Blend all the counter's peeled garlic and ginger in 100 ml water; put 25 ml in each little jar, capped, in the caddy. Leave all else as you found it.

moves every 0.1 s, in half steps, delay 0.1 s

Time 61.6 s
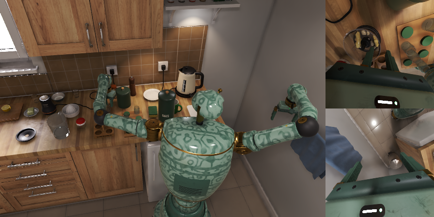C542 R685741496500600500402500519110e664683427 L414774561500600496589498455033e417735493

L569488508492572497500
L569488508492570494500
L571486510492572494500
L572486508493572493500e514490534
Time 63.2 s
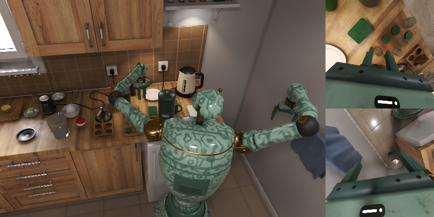C542 R685741496500600500402500519110e664683427 L472764569501596472418485445033e436723523

L569486508493568479500
L569486508492566477500
L565486507493562479500
L542492504497540486500
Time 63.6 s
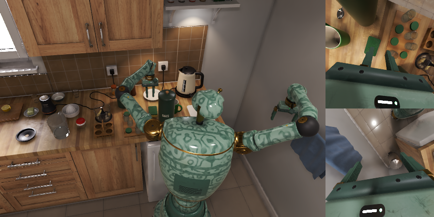C542 R685741496500600500402500519110e664683427 L486761571501594466401497489033e446719530

hold
L500500500500502497500
hold
hold
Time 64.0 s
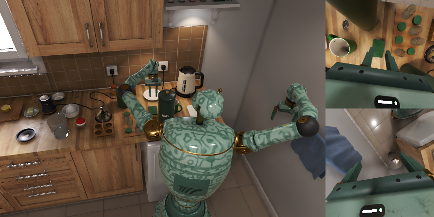C542 R685741496500600500402500519110e664683427 L488761571501594466400500497033e447718531

hold
L499498499 B494504500
B484512500
B474520500
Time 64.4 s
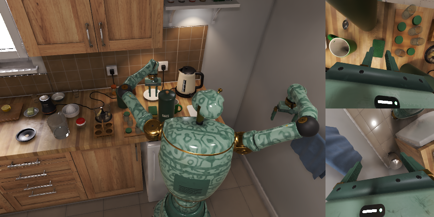C542 R683742495499600500402499519110e662683425 L487761570501594466400500496033e445718529

B467525500
B464527500
B465526500
B471522500
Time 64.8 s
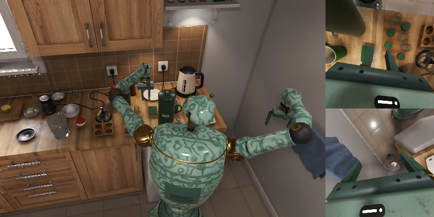C542 R669741482500600500402500519110e649683413 L473761557502594466400500496033e432718517

B480515501
B491507500
B498504500
B499507500
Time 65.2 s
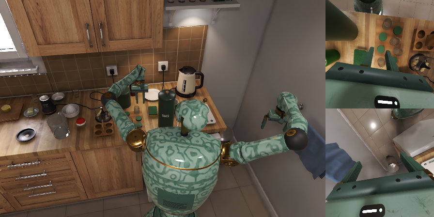C542 R664741477500600500402500519110e643683409 L467761552502594466400500496033e426718512

B496513501
B493519501
B491525501
B490530500
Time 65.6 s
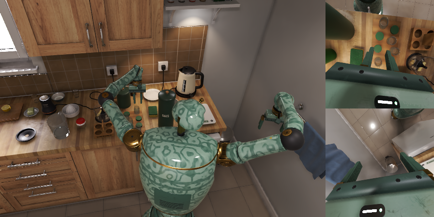C542 R656741477499600500402500518110e636683408 L459761551501594466400500496033e418718511

B489534500
B487538501
B486543501
B485546501
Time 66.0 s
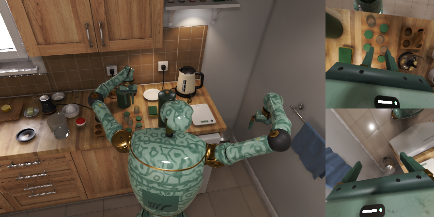C542 R640741475499600500402499518110e620683406 L443761549502594466400500496033e402718508

B484549501
B483551501
B482553501
B481554501
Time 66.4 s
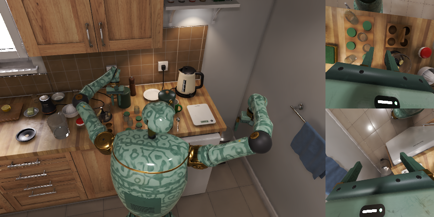C542 R618741472499600500402499518110e598683403 L421761546502594466400500496033e380718505

B481554501
B482554501
B482554501
B482553501
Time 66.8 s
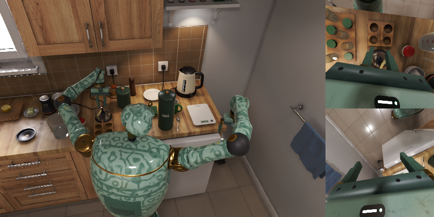C542 R594741468500600500402500518110e574683399 L397761542502594466400500495033e356718501

B483550501
B484547502
B486543501
B487540501
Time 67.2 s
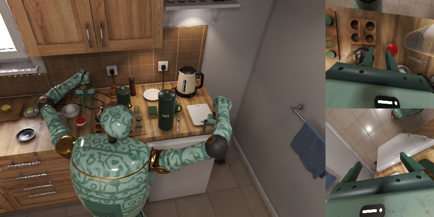C542 R573741466500600500401500517110e554683397 L375761538502594466400500495033e335718497

B488536501
B489531501
B491527500
B493522500
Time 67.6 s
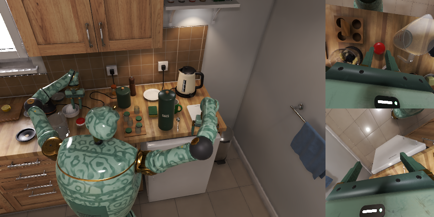C542 R559741464500600500401500517110e540683394 L361761536502594466400500495033e321718495

B495516501
B496510501
B498505500
B502509500
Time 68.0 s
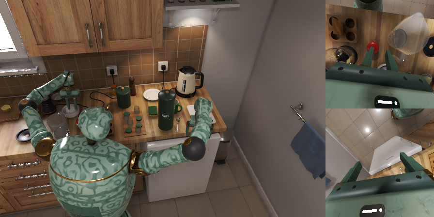C542 R554741463500600500401500517110e534683394 L356761535502594466400500495033e316718494

B506522500
B510538500
B512548500
B512550500
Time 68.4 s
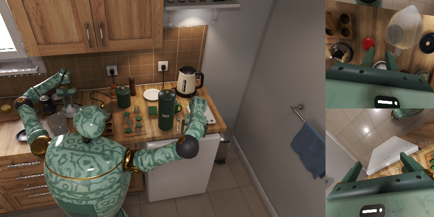C542 R541741469499600500401499517110e522683399 L343761540502594466400500495033e303718499

B511544500
B508530500
B504514500
hold
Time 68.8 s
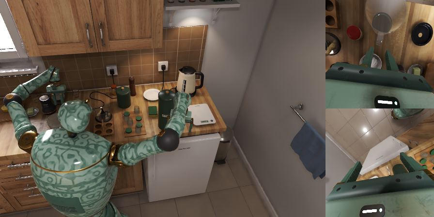C542 R528741475500600500401500517110e509683405 L330761546502594466400501495033e290718505

hold
hold
hold
hold
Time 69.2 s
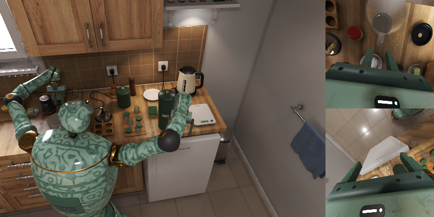C542 R529741474500600500401500517110e509683405 L331761546502594466400500495033e291718505

hold
hold
hold
hold
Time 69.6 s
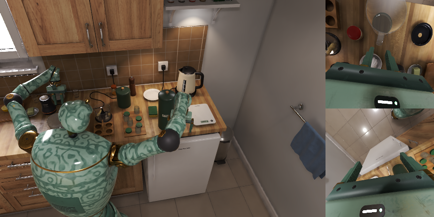C542 R529741474500600500401500517110e509683405 L331761546502594466400500495033e291718505

hold
hold
hold
L500530489500500500517
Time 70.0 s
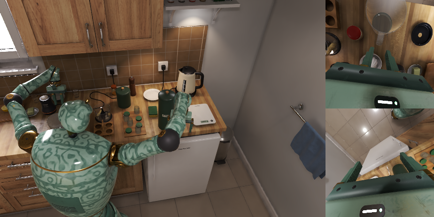C542 R529741474500600500401500517110e509683405 L331761546502594466400500495033e291718505

L502562479
L503576475500502500500
L505574476
L505570476
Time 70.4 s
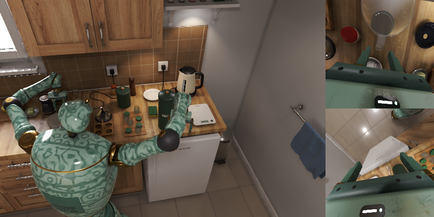C542 R529741474500600500401500517110e509683405 L332775541501594466400500496050e286727504

L503564477
L500548483
L500530489
hold
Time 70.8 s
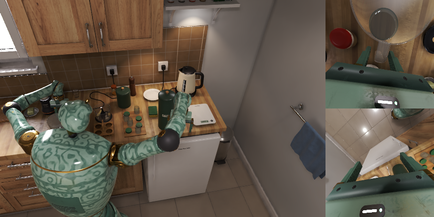C542 R529741474500600500401500517110e509683405 L332785538501594466400500496050e284733502

hold
hold
L500500500
hold
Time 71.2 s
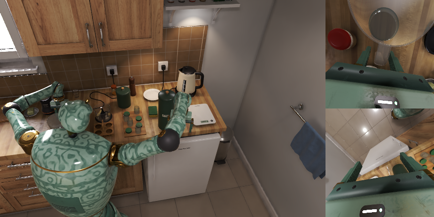C542 R529741474500600500401500517110e509683405 L332786537502594466400500496050e284734502

hold
hold
hold
hold
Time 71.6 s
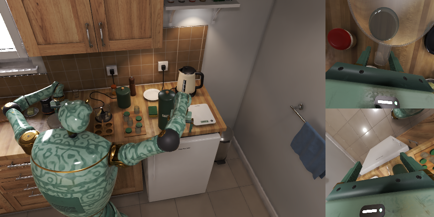C542 R529741474500600500401500517110e509683405 L332786537502594466400500496050e284734502

L500498500500500500460
L500498500500500500460
L499500499500500500467
hold
